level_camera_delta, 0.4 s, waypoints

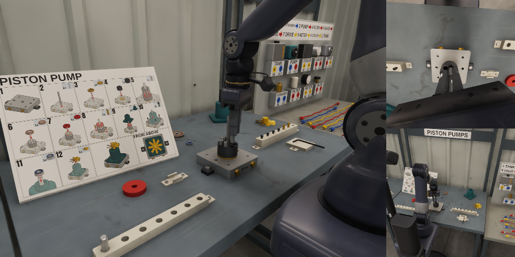R 117 236 637, 0 100 0, -48 0 -88, 10. Base. Camera 352, 0 34 94, 100 -1 0

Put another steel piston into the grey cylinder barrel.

R500516500500500500490 B500500500
